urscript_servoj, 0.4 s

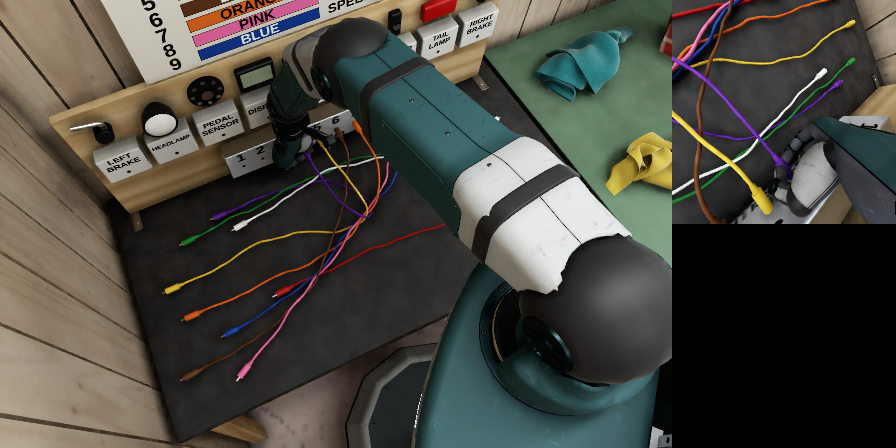R joints 35 89 59 20 -95, 531 -368 55, -17 -61 -77, 50 62 -60, 1, tips 19 35 106, 19 56 107, 7 45 62. Torso joints 935. Base. Camera 188 181 990, 21 -39 -90, -92 -39 -4
servoj([0.6045, 1.5532, 1.0260, 0.3563, -1.6555])
rq_move(253)
set_thumb([0.019, 0.035, 0.106])
set_index([0.019, 0.056, 0.107])
set_middle([0.007, 0.045, 0.062])
set_torso([0.935])
set_base([0.000, 0.000, 0.0000])

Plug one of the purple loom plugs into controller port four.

servoj([0.6034, 1.5417, 1.0293, 0.3527, -1.6366])
rq_move(254)
set_thumb([0.020, 0.050, 0.098])
set_index([0.022, 0.041, 0.097])
set_middle([0.007, 0.045, 0.063])
set_base([0.000, 0.000, -0.0001])
